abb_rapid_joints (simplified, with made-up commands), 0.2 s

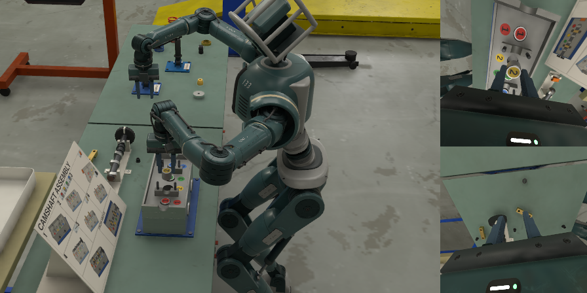R joints 108 40 -105 91 -76 87 -48, 500 -200 191, 0 0 -100, -99 -13 0, 38. L joints 102 65 -95 125 98 -92 152, 365 252 175, 0 0 -100, 100 4 0, 30. Torso joints 324. Base. Camera 154 1717 1229, 2 -84 -55, -100 -4 2
T_ROB_R: MoveAbsJ [108.2,39.9,-105.1,91.3,-76.4,86.7,-48.5], v10, fine, tool0;
T_ROB_R: g_MoveTo 38.2;
T_ROB_L: MoveAbsJ [102.2,64.7,-95.1,124.7,97.7,-92.2,152.1], v10, fine, tool0;
T_ROB_L: g_MoveTo 30.2;
Set_torso [324.4];
Set_base [0.0,0.0,0.0];

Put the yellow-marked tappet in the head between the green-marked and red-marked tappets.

T_ROB_R: MoveAbsJ [108.2,40.0,-105.1,91.3,-76.4,86.7,-48.5], v10, fine, tool0;
T_ROB_L: MoveAbsJ [98.7,64.3,-96.7,125.9,93.7,-88.9,156.0], v150, fine, tool0;
T_ROB_L: g_MoveTo 24.4;
Set_base [-0.2,-0.1,0.0];
